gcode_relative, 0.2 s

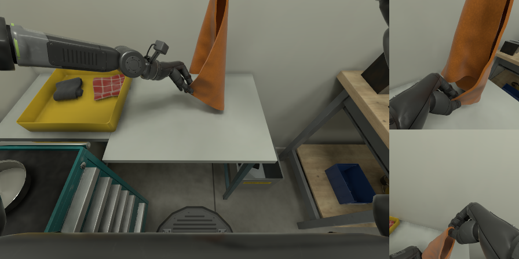R 562 -63 419, 18 36 -92, 98 -15 13, 0, tips 15 40 125, 21 53 126, 4 52 126, -12 47 122, -27 49 110. L 518 13 126, -20 -61 -77, -95 30 1, 0, tips 16 -37 126, 22 -51 126, 4 -52 126, -13 -47 122, -28 -49 109. Base. Head 0 55. Camera 74 0 527, 56 0 -83, 0 -100 0

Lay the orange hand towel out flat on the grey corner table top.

T1 G91 G1 X5.5 Y-13.7 Z2.6 A-3.3 B0.6 C-5.6 S0.0
T2 G91 G1 X8.4 Y23.8 Z24.3 A5.5 B-3.4 C-1.5 S0.0
